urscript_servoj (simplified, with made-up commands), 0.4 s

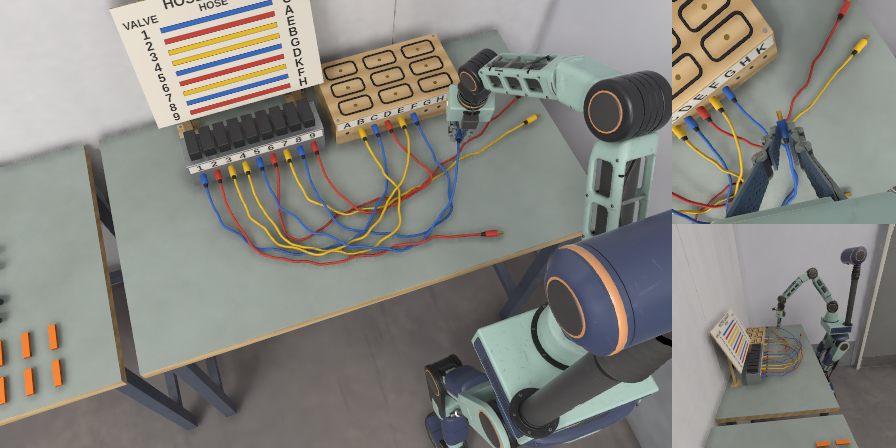R joints 17 30 24 103 -25 42 42, 560 -11 114, 16 -7 -98, -37 -93 1, 14. Torso joints 381. Base. Camera -152 506 1295, 44 -12 -89, -33 -95 -3
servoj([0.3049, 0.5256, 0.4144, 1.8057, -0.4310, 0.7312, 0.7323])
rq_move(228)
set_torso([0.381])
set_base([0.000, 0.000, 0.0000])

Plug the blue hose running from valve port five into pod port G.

servoj([0.3207, 0.7707, 0.5027, 1.5583, -0.5240, 0.7487, 0.4229])
rq_move(254)
set_base([0.000, 0.000, -0.0001])
